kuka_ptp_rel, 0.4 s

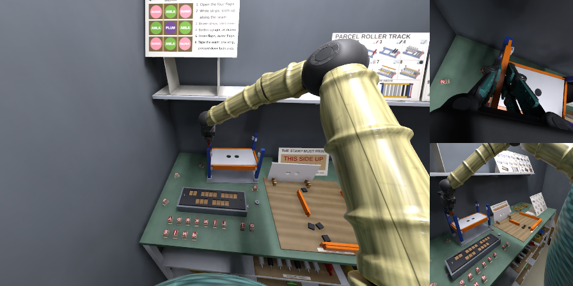R joints 123 2 43 89 -91 -40 -96, 893 119 303, 57 5 -82, 8 -100 0, 12. Torso joints 790. Base. Camera 138 9 805, 81 8 -58, 10 -100 0

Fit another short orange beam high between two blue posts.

PTP_REL {A1 -0.67, A2 -0.19, A3 -0.28, A4 0.04, A5 -1.10, A6 0.29, A7 1.04}
GRIP(0.0)
